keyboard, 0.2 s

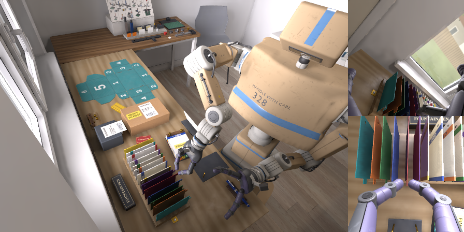R 74 773 427, -40 89 -24, -51 0 86, 8, tips 0 -12 146, 0 12 146. L 204 681 287, -89 3 -46, -31 -77 56, 126, tips 0 91 136, 0 -90 137. Base. Camera 914, 5 72 69, 100 -7 0

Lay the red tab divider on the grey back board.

R> a5 f9 s3
